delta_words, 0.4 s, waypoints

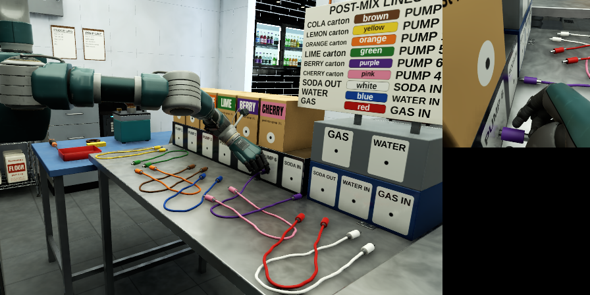R 154 318 1058, 51 81 29, 49 0 -87, 13, tips 12 29 123, 15 70 125, 7 44 66, -10 41 60, -21 40 55. Base. Camera 1195, 1 23 97, 100 -3 0

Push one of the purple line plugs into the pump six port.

R left 1 near 2 open 1t502497501i500498500m499499506r500499504l500500503 B500500500
